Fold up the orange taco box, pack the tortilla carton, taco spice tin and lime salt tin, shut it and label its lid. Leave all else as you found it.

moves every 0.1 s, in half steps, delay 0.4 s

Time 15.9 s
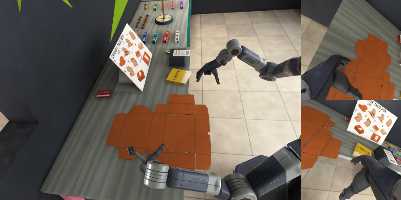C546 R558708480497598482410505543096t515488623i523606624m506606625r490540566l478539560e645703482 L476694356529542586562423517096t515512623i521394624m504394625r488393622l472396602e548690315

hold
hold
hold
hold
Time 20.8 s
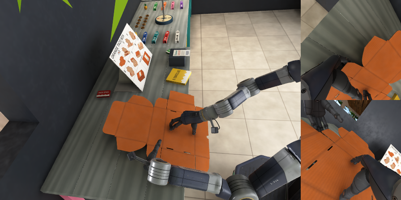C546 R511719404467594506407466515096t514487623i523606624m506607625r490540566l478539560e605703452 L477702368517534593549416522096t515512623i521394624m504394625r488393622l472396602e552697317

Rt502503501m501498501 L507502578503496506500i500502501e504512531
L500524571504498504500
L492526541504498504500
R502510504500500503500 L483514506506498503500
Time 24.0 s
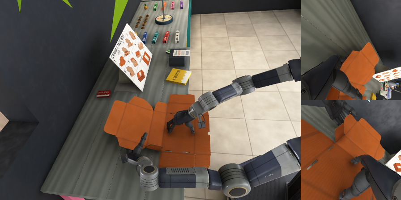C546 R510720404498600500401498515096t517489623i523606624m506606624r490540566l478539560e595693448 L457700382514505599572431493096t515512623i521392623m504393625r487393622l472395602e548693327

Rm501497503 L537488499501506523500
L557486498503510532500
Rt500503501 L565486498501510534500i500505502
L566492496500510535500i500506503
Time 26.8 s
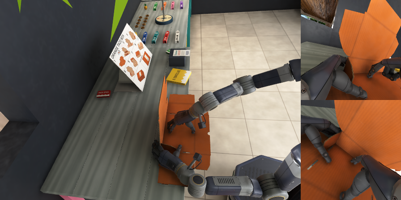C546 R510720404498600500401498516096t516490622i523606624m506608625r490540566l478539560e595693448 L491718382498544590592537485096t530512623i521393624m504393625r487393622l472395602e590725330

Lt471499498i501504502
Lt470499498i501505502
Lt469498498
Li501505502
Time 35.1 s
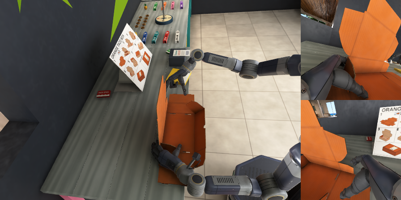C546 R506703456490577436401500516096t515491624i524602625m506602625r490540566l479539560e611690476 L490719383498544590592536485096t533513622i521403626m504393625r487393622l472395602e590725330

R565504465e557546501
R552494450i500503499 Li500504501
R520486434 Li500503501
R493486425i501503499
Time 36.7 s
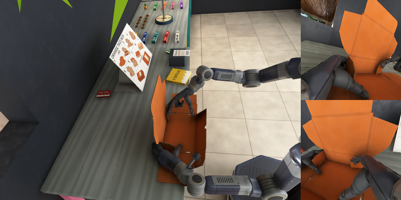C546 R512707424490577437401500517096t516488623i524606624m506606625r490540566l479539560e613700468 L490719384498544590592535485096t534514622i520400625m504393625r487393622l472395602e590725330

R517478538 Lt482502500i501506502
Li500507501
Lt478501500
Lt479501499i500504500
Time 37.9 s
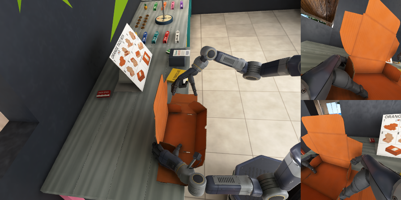C546 R519693443489577437401500517096t515490624i524604625m506604625r490540566l479539560e617695477 L491719383497544590592536485096t532512622i520401626m504393625r487393622l472395602e591725330

Lt479504498i501507501
Lt478506497i501506501
Li501506502
Lt477505498
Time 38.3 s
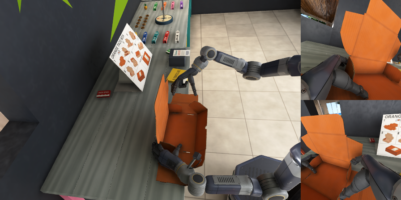C546 R519693443489577437401500517096t515490624i524604625m506604625r490540566l479539560e617694477 L490719384497544590592536486096t532513622i521400626m504393625r487393622l472395602e590725330

Lt477504498i501504501
Li500505501
Lt476502498i500503500
Li500502500
Re492510485 Lt475501498i501501500
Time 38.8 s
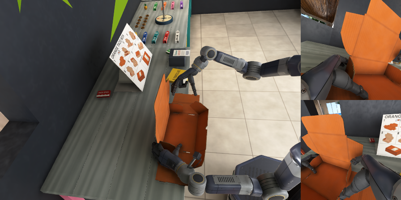C546 R519693443489577437401500517096t515490624i524604625m506604625r490540566l479539560e617695477 L490719384497543590592536486096t532515621i521401626m504393625r487393622l472395602e591725330

Re486518474 Lt475501498i501500500
Re488514478 Lt474501498i501500500
Lt474500499i501500500
Lt474500498i502499500
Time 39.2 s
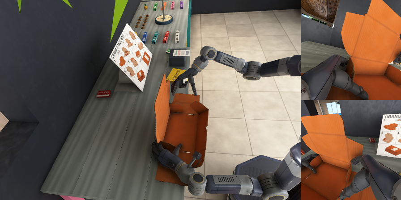C546 R519693443489577437401500517096t515490624i524604625m506604625r490540566l479539560e617695477 L490719384496543590592536487096t532515621i520400626m504393625r487393622l472395602e591725330

hold
Li502499499
hold
R504502504497504500500t500501500i500499500 Lt474501498i501500500
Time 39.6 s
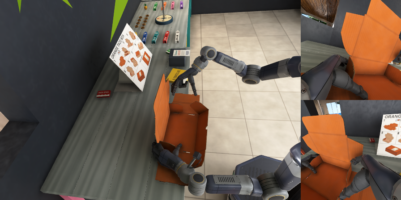C546 R519693443489577437401500517096t515490624i524604625m506604625r490540566l479539560e615697473 L490719384497543590593535486096t531514622i521398625m504393625r487393622l472395602e591725330

R528510523487522496500m500499500 Lt473500498
R554520545476540494500t500501500m499500500 Lt475500498
R566524556471548493500i500499500m500498500 L502518504497502509500t477500498i501499499
R566526556471550493500t500502500i500498500m500497500
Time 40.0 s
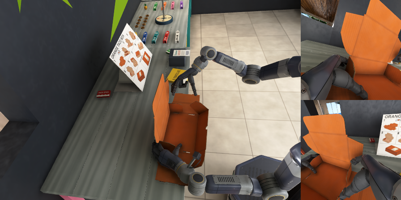C546 R519693443489577437401500517096t515490624i524604625m506604625r490540566l479539560e615697473 L490719384497543590593535486096t531514621i521396625m504393625r487393622l472395602e591725330

R564534549470550491500 Lt478500499i502499500
R562542542470550491500t500502500i500498500m500497500 Lt479500499i502498499
R562548536470550491500 L503516503496502510500t480500499
R559552533473550491500t500502500m500499500
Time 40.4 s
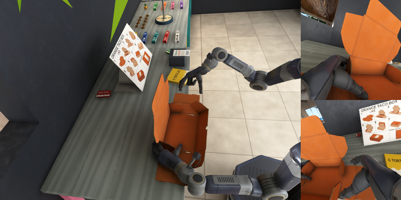C546 R530697453471565430411510545095t515492624i524602625m506603625r490540566l479539560e627708470 L490719384498543590593535486096t532515621i521395625m504393625r487393622l472395602e590725330

R553556528476544491500t500501500i500499500m500499500 L502516504497500509500
R543560521479536494500 Lt479501499
R524564509487520496500 L502514504
R507566495496506499500 L502514504497500509500
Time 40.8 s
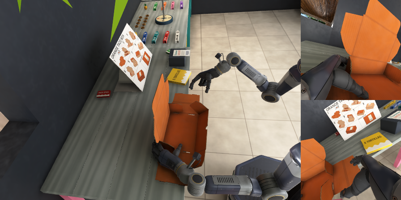C546 R543706463447552433436528572090t515494624i524599625m506599625r490540566l479539560e642720457 L490719384498543590592536485096t533514621i521395624m504393625r487393622l472395602e590725330

R495552473 Li501498499
R488530457503500500500t500498500i500502500m500502500
R491500456512498505500 Li501497499
R496476466523494513500t500497500i500503500m500503500 Lt479500500
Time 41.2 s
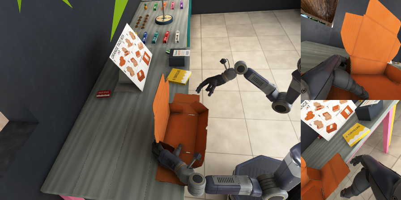C546 R550719467435545439454540579088t515495624i523598625m506599625r490540566l479539560e652726442 L490719384497543590592536485096t533515621i521395624m504393625r487393622l472395602e590725330

R499462472530490520500t500497500i500503500m500503500 L502514504499500510500
R500456473536488523500i500502500m500503500
R500454467538488524500t500497500i500502500m500503500 Lt481500500
R497454459538490524500t500497499i501501499m500503500 Lt479499500
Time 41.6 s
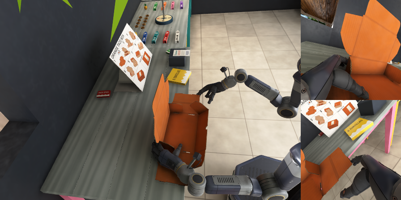C546 R548723459434547441452534581092t515493624i524600625m506600625r490540566l479539560e655727434 L490719384497543590592537485096t533515621i521394624m504393625r487393622l472395602e590725330

R495460455539492520500i501501500 Li501501501
R493466455542494517500 L503514506497500509500
R490476455543498513500m500501500 Lt479498500i501502501
R487486455544504508500 Li501502501
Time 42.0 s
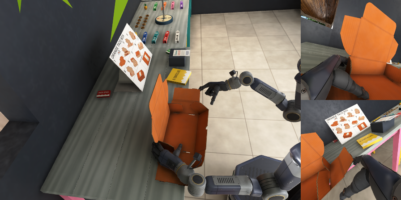C546 R548713452430550449442502582096t515489624i523606624m506604625r490540566l479539560e659728427 L490719384497543590591538485096t534515621i521392623m504393625r487393622l472395602e590725330

R487488452544506508500 Li501503501
R487490455543504507500 Lt479498501i501504502
R490494472526502505500 Li501504502
R497498492 Lt482499501i501504502
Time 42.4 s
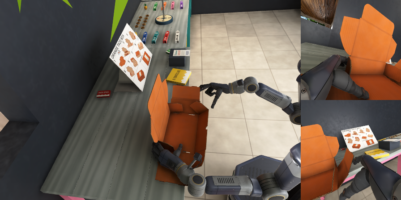C546 R546707443425557465442469575096t515487623i523606624m506606625r490540566l479539560e663727422 L491719384497543590591539485096t534515621i521391623m504393625r487393622l472395602e590725330

Lt480498501i501505502
L502514507499500507500
Lt481498501
L502516507t481497501
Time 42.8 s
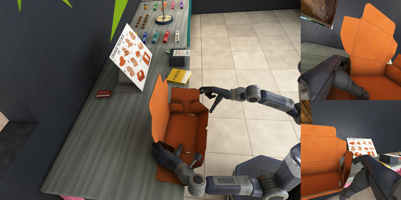C546 R543705436422560482446449567096t515488623i523606624m506606625r490540566l479539560e666727421 L491719384496543590591539485096t534515621i521393624m504393625r487393622l472395602e591725330

Ri501500500 Lt482497501i501504501
Lt482496502
Lt482495502
R500500500503500500500t500503501i500498501m500497500 Lt481493503
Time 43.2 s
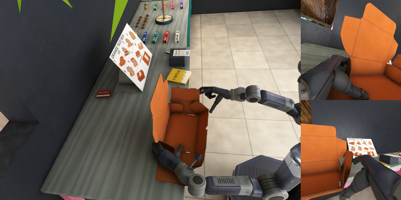C546 R543705436422560481446449567096t515488623i524606624m506606625r490540566l479539560e666727420 L490719383496542591591539485096t534515621i521394624m504393625r487393622l472395602e591725330

R494500497506502503500t500507502i500497501r500500499 Lt481493503i501503501
R487498493509502508500t500513503i500494502m500495501r500500497l500501498 Lt480492503i500503501
R484498494510502510500t500524504i500487503m500489501l500500497e497500494 Lt479493503
R486496495510502510500t501534502i499482504m500483500r500500497l501500497 Lt479493502
R486498495510502510500t501532500i499483502m500485499r500500497l501501498 Lt478494502i501503501
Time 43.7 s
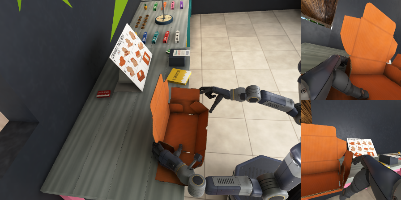C546 R543705436422560483446448566096t515489624i524605624m506605625r490540566l479539560e666727420 L491719383497542591591539485096t534513621i521396624m504393625r487393622l472395602e590725330

R484498491512502511500t502521497m500491499r500500497l501501498 Lt477495501
R484498491512504511500t502509497i500493499r500500497l500500498 Lt477496501i501504501
R484496491512502511500t503507496i501491498m500491499l500500498 Lt476496501i501505502
R484496491510502510500t503499499i501496499m500496500r500501500l501500500 Lt475496500i501507502
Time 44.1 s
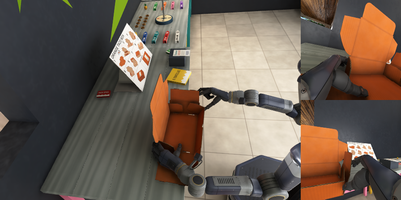C546 R540705435417555489451440563060t514516628i523592628m506590626r490540563l479539556e665727420 L491719384496542591591540485096t533510623i521395624m504393625r487393622l472395602e591725330

R484496491512500508500t504491500i501498498r500500502l500500503 Lt475497500
R485494486520494505500t504476501i501510499m500511501r500501505 Lt475498499i501508502
R486494479528486499500t505489501i501497499m500498500 Lt474499499i502507502
R488500475531480493500t507480500i502504499m500504500l500500502 Li502508503
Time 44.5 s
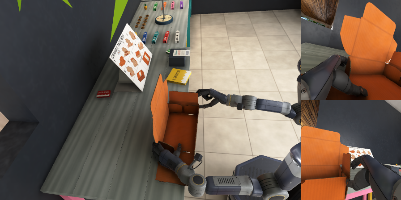C546 R536704434413550495457431558037t511528624i522580627m506580625r490540560l479540554e664727421 L491719384496542591591540486096t532509623i520394624m504393625r487393622l472395602e591725330

R489502474531478490500t509484500i502498499m500497499r500500502 Li502509503
R488502475528478488500t512475500i502505499m500505500l500500502 Li502508502
R489506476522478485500t514475500i502505500m500504500r500499501
R489510476521476484500t516479500i502501500m500500501l500499501 Li503508502
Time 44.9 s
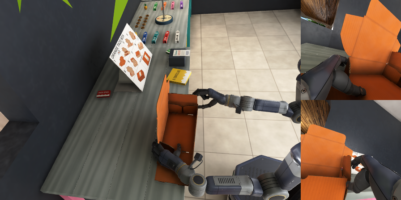C546 R534703433413549500456421543046t508522623i523583626m506583626r490541564l479540557e663727424 L491718383495541591591540486096t529506624i520398625m504393625r487393622l472395602e591725330

R489508479521474481500t514485499i501499500m500499500
R491504486522472477500t498512502i500494501m500497500r500500499l501500499e458494562 Li503506501
R490506488520470470500t494516502m500498499r500500498 Li502505501
R491510489516472463500t494516501l500501498 Lt476499498i502504501
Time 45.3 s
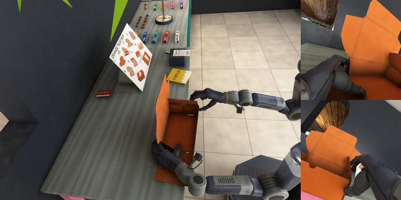C546 R532703429418558497443420518074t516500624i524590625m506587625r490540566l478540559e660728429 L490718383495541591591540487096t529508624i520398625m504393625r487393622l472395602e591725330

R491510495510472460500i501495500r500501498 Lt479500498i502504501
R491510497508472459500t496510500m500499500 Lt480500498i502503501
R496510504511470461500i500497500m500497500 Lt480501498
R500506511513466463500t495508500i500499500m501497501r500500499l501500499 Lt481502498i502503501
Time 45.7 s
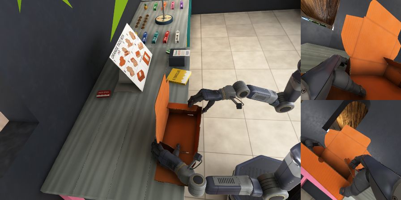C546 R531705427432573491427432494070t520500624i523587625m506584625r490540565l479539558e651726442 L490718383495541591591539487096t529507624i521398625m504393625r487393622l472395602e591725330

R501510514516462471500 Lt482503498i502502501
R496514513521460484500t495509500i500496500r500500498l500500499 Lt483504498
R493518507524460492500t499509500i500493500m501492501l500500498 Lt484505498
R493520505527460498500t500498500i500498500m500498501r500499504l500499503 Li501502501
